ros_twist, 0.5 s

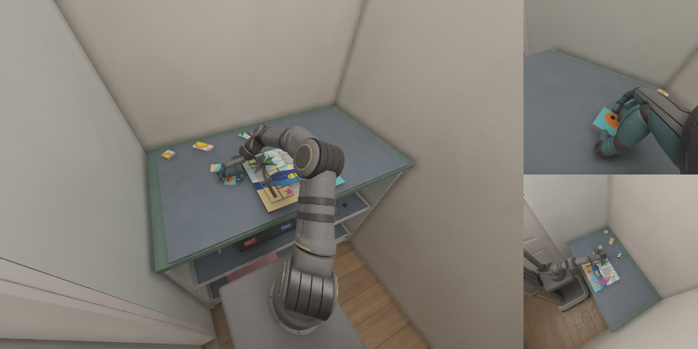R 494 39 15, -32 28 -90, 38 91 14, 24, tips 13 14 91, 13 64 91, 6 37 60. Base. Camera 12 126 585, 61 -28 -74, -41 -91 0

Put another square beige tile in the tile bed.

twist: {linear: {x: -0.007, y: -0.015, z: 0.072}, angular: {x: 0.00, y: 0.00, z: -0.05}}
gripper: {position: 0.009}
thumb: {thumb_x: 0.002, thumb_y: 0.003, thumb_z: -0.002}
index: {index_x: 0.000, index_y: -0.003, index_z: -0.002}
middle: {middle_x: 0.000, middle_y: 0.000, middle_z: -0.006}
cmd_vel: {linear: {x: 0.000, y: 0.000}, angular: {z: 0.000}}
